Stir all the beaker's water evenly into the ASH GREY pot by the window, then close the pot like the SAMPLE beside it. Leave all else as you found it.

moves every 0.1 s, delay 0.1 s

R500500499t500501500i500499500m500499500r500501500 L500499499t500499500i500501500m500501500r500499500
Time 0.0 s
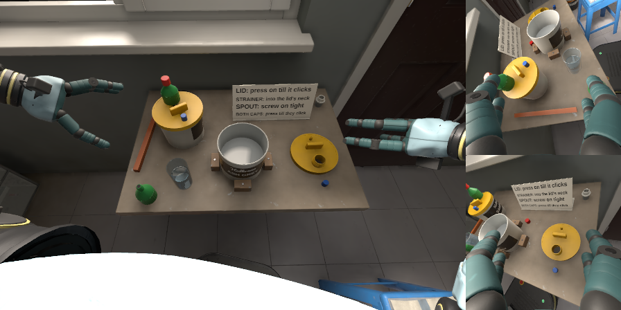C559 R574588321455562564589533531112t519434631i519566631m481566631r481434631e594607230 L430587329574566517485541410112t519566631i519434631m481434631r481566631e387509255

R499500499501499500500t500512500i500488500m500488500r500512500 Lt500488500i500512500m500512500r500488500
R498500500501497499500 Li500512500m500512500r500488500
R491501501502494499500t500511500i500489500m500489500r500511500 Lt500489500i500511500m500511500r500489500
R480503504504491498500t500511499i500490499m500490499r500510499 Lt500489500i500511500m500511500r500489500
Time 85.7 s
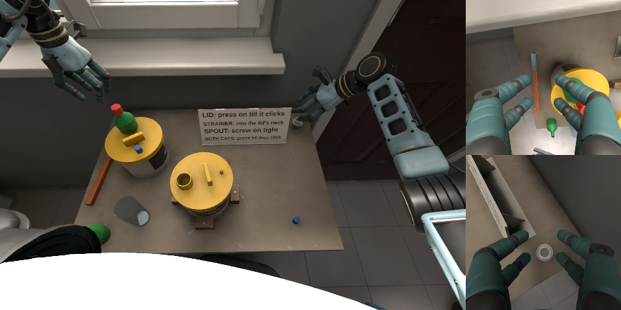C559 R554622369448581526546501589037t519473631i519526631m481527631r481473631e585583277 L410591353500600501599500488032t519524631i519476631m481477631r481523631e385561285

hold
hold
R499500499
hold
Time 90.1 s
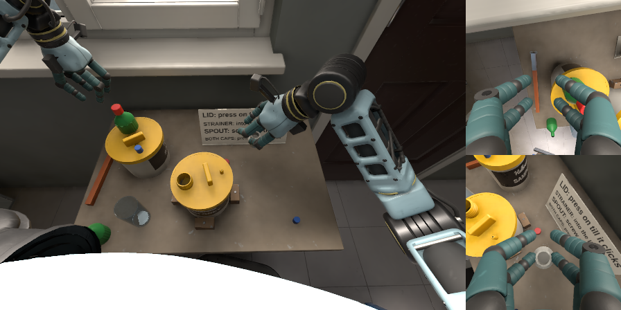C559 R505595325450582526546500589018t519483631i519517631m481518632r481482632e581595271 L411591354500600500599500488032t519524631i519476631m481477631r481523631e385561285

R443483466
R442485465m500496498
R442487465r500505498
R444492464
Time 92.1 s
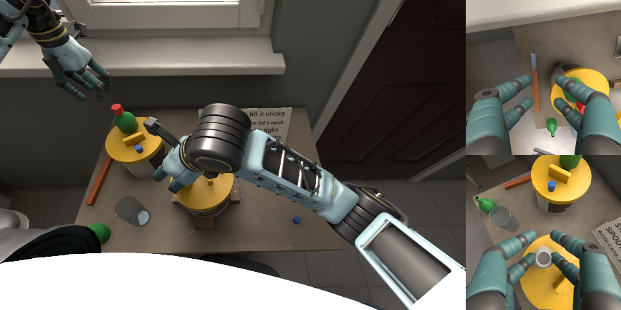C559 R468598303450583527546499589018t519483631i519517631m481517631r481482631e558595276 L411591354500600501599500488032t519524631i519476631m481477631r481523631e385561285

R501511499
hold
R501502499r500507498
hold
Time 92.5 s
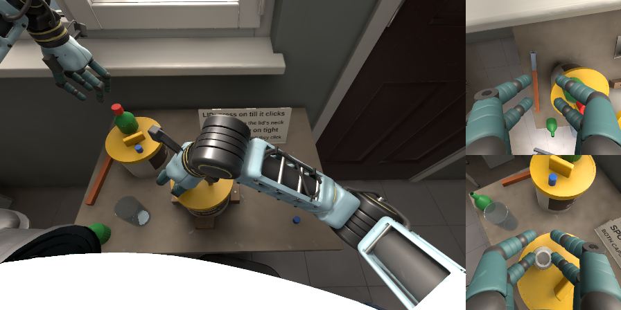C559 R468602303450582527546499589018t519483631i519517631m481517631r481482631e559597274 L411591354500600501599500488032t519524631i519476631m481477631r481523631e385561285

hold
Rt500491500i500509500m500504499r500497499
Rm500506499r500495499
Rm500507499r500494500
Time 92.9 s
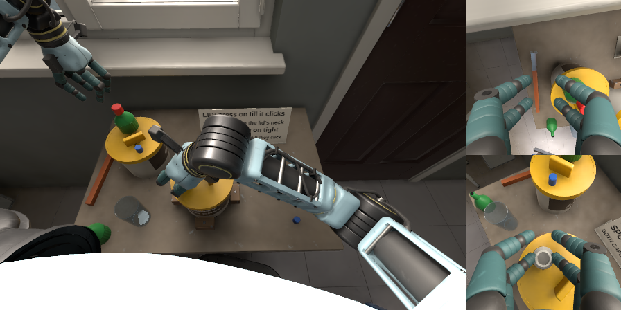C559 R468602303450583526546499589030t519476631i519522631m481520630r481481630e560597274 L411591354500600501599500488032t519524631i519476631m481477631r481523631e385561285

Rm500506500r500494500
Rr500494500
Rm500502501
R500496498r500498501
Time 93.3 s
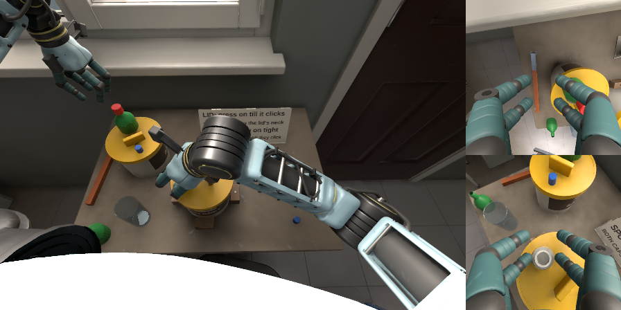C559 R468603303450583527546499589036t519474631i519526631m481525630r481474630e560597274 L411591354500600501599500488032t519524631i519476631m481477631r481523631e385561285

R500492499
R501484499
R501475499
R501472499
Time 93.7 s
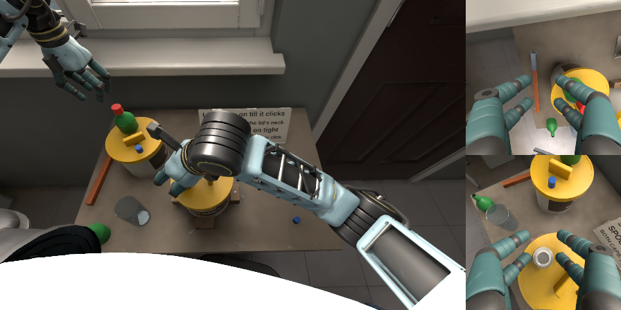C559 R468599303450582527546499589036t519474631i519526631m481526631r481473631e559596275 L411591354500600501599500488032t519524631i519476631m481477631r481523631e385561285

R500475499
R500483499
hold
R501496499
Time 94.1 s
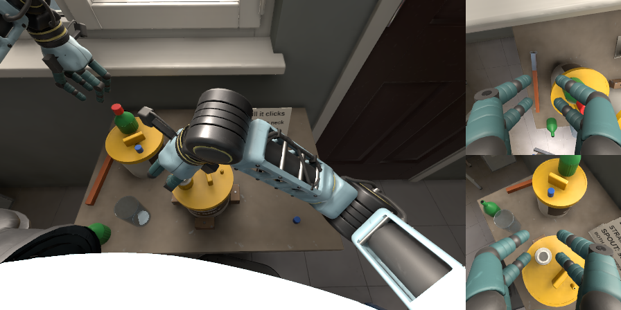C559 R468592303450582527546499589036t519474631i519526631m481526631r481473631e556593277 L411591354500600501599500488032t519524631i519476631m481477631r481523631e385561285

hold
hold
hold
B498503500
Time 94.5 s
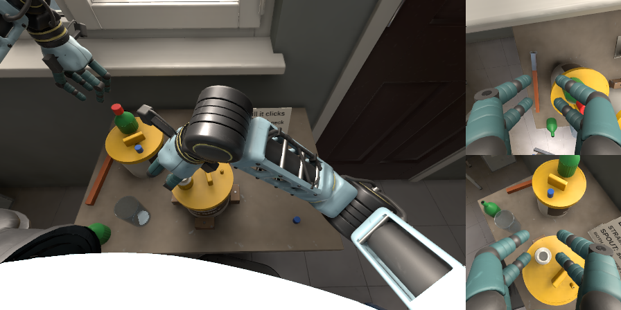C559 R468591303450582527546499589036t519474631i519526631m481526631r481473631e555593278 L411591354500600501599500488032t519524631i519476631m481477631r481523631e385561285

B492510500
B483521500
B474531500
B467539499
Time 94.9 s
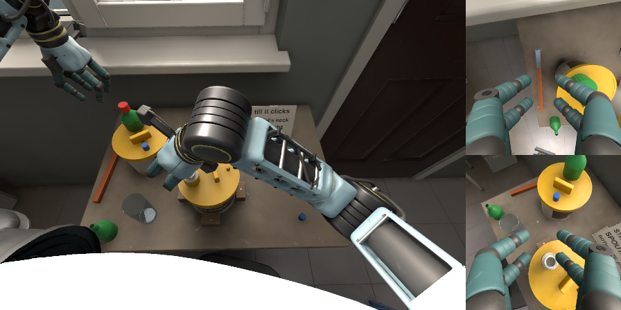C559 R468591302450582526546499589036t519474631i519526631m481526631r481473631e553593277 L410591353500600500599500488032t519524631i519476631m481477631r481523631e384560284

B463545499
B462547500
B463545500
B466541500
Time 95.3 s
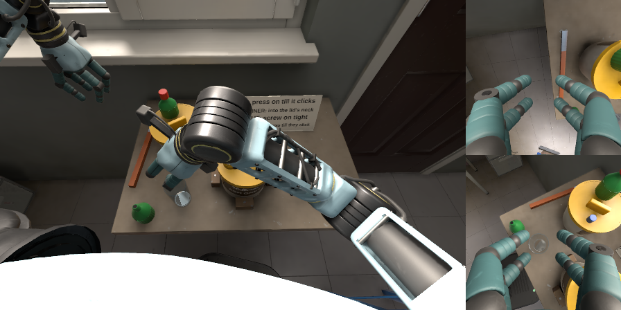C559 R468591303450583527546499589036t519474631i519526631m481526631r481473631e556593278 L411591354501600501599499488032t519524631i519476631m481477631r481523631e386561285

B471535500
B479527500
B487516500
hold
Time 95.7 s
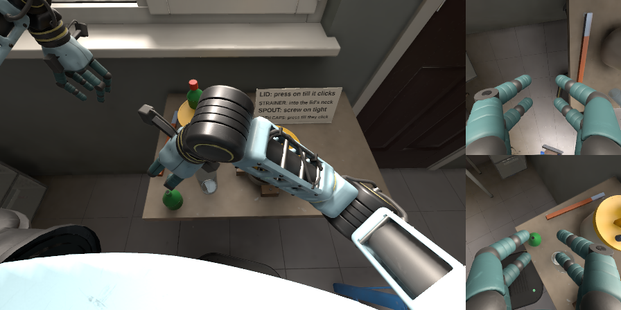C558 R469591303450583527546499589036t519474631i519526631m481526631r481473631e557593278 L412591354501600501599499488032t519524631i519476631m481477631r481523631e387561286

hold
hold
hold
hold
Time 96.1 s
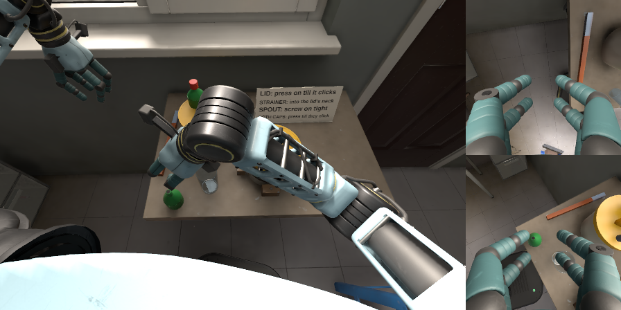C559 R468591303450582526546499589036t519474631i519526631m481526631r481473631e555593277 L411591354500600500599500488032t519524631i519476631m481477631r481523631e385561285

hold
hold
hold
R506499500t500501500r500501500 L502500498499498500500t500509500i500491500m500491500r500509500
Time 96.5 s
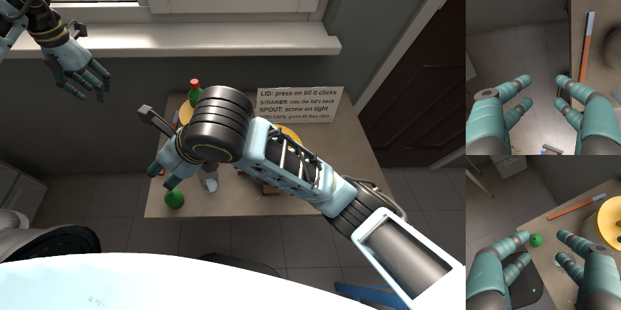C559 R468591303450582527546499589036t519474631i519526631m481526631r481473631e555593278 L411591354500600501599500488032t519524631i519476631m481477631r481523631e385561285

R512498501501500501500 L503501496497496499500t500511500i500489500m500489500r500511500
R525496504501500502500 L508505490495493499500e500497501
R538494508501500503500 L516510483493491499500
R550493511501500503500 L526516473492488498500
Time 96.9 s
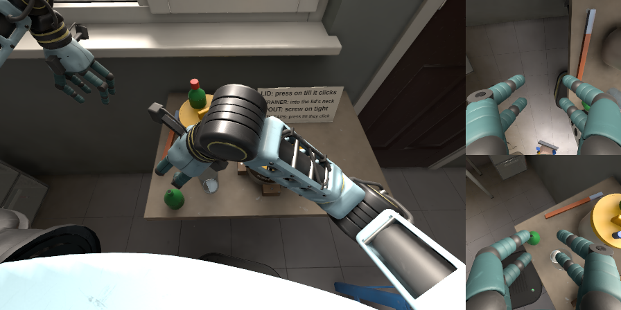C559 R474590304449582527546499589035t519475631i519526631m481526631r481474631e559594277 L412593352501600497600498493051t519534631i519467631m481467631r481533631e386561286

R557493512501500503500 L533523465490486498500
R561492512502500502500 L537527460489484497500
R562492513502500502500 L539529458488483497500
R562492513502500503500 L539529457487483497500
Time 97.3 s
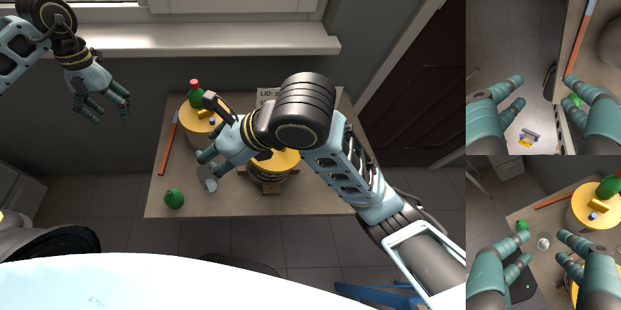C559 R495587309445579529546499589035t519475631i519526631m481526631r481474631e576597271 L425602339506599485599496513053t519535631i519466631m481466631r481534631e383561282

R562492514501500503500 L539529457486482497500
R563492513501500503500 L539528457486482496500
R563492514501500503500 L539526458486481496500
R563492514502500503500 L539525458486482496500
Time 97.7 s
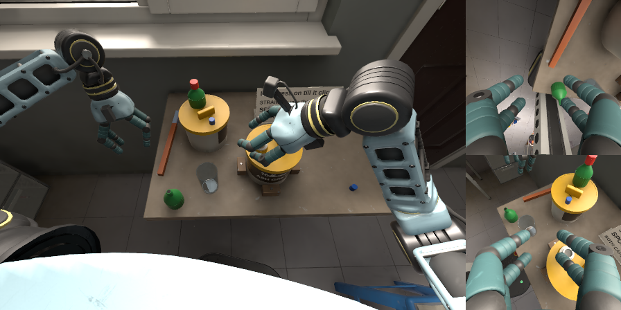C559 R516585314442576530546500589035t519475631i519526631m481526631r481474631e589597263 L438612324514595471594496534053t519535631i519466631m481466631r481534631e383563280

R563491514502500503500 L539524458487483497500
R563491513502500503500 L535524462489485497500
R562491513 L529523467491488498500
R558492512501500502500 L521520476494492498500
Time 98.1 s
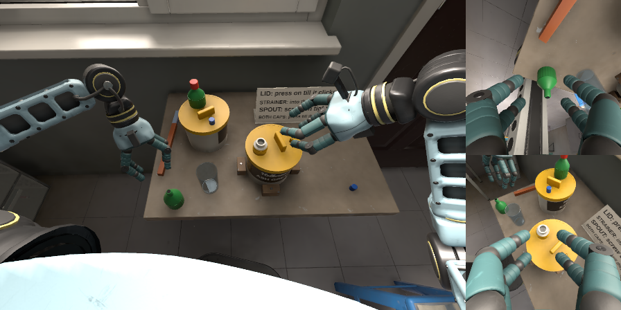C559 R534582318439573531545500589035t519475631i519526631m481526631r481474631e597596257 L449619312522590463587499549053t519535631i519466631m481466631r481534631e383565279

R552493511501500502500 L513516484
R539495509501501502500 L507510491499498499500
R527497505501501502500
R514498502
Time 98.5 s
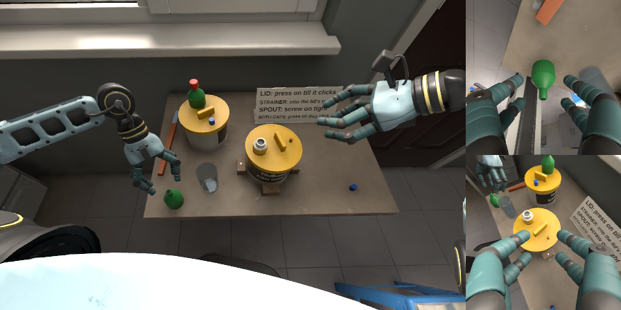C559 R551580322437571532546500589035t519475631i519526631m481526631r481474631e603593252 L454624307525588460584500554053t519535631i519466631m481466631r481534631e383568278

hold
hold
hold
hold
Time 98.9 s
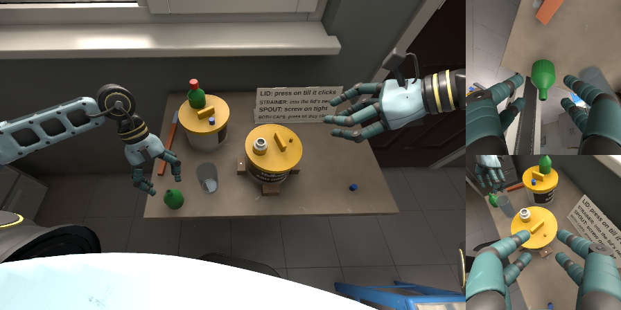C559 R553580323437571532546500589035t519475631i519526631m481526631r481474631e604593251 L454624307525588460584500554053t519535631i519466631m481466631r481534631e383568278

hold
L499499500
hold
hold
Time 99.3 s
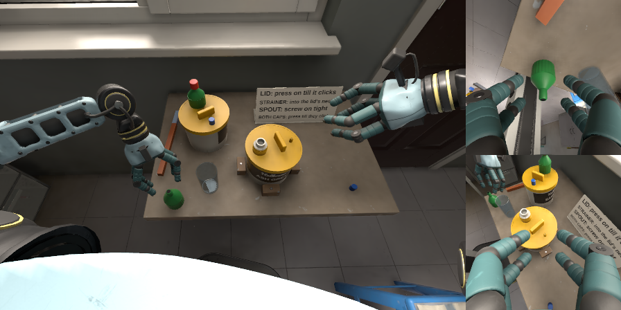C559 R553580323437571532546500589035t519475631i519526631m481526631r481474631e604593251 L453624307525588460584500554053t519535631i519466631m481466631r481534631e383567278

hold
L502507496
L504515493
L506522489
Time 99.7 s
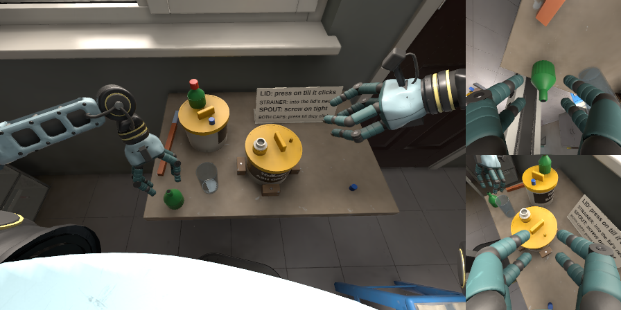C559 R553580323437571532546500589035t519475631i519526631m481526631r481474631e604593251 L454626307525588460584500554053t519535631i519466631m481466631r481534631e383568278

L507525487
L507526487
L507524489
L506519490
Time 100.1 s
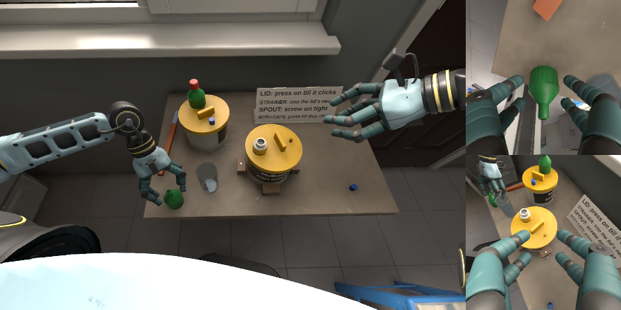C559 R553580323437571532546500589035t519475631i519526631m481526631r481474631e604593251 L456635303525588460584500554053t519535631i519466631m481466631r481534631e384572277

L504514493
L502508495
hold
hold
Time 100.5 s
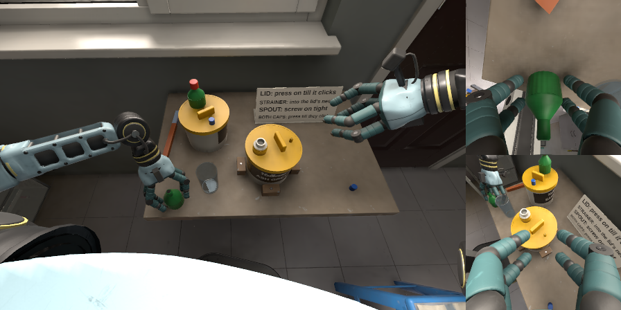C559 R553580323437571532546500589035t519475631i519526631m481526631r481474631e604593251 L457639301525588460584500554053t519535631i519466631m481466631r481534631e384573277

hold
Rt500506500i500494500m500494500r500506500 Lt500495500i500505500m500505500r500495500
Rt500504499i500495499m500495499r500505499
Rt500515495i500478492m500478492r500522492 Lt500495500
